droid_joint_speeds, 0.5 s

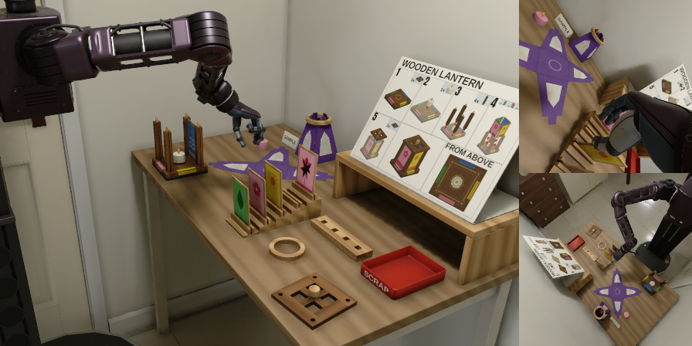R joints 102 31 -130 106 -134 66 -88, 541 -152 990, 1 -27 -96, 100 -4 2, 26, tips 12 20 104, 20 59 105, 5 59 105, -9 34 55, -18 32 50. Torso joints 761. Base. Camera -144 -1269 1512, 49 76 -42, 84 -54 1

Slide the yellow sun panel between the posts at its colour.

[-0.06, 0.41, 0.09, -0.08, -0.08, -0.05, -0.51, 0.67, 0.000, 0.000, 0.000, 0.000, 0.000, 0.000, 0.000, 0.000, 0.000, 0.000, 0.000, 0.000, 0.000, 0.000, 0.000, -0.016, 0.000, 0.000, 0.000]
